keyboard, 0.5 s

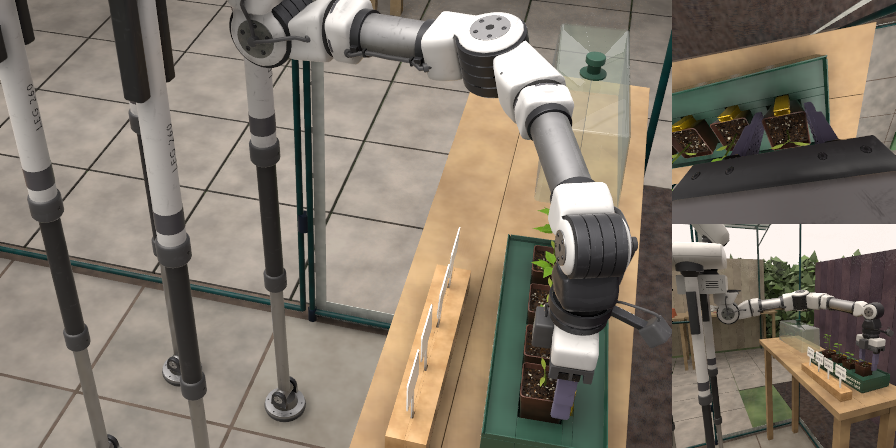R 266 877 768, 0 100 1, -21 1 -98, 56. Base. Camera 958, 0 63 78, 100 0 0

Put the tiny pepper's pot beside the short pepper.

> f12 x5
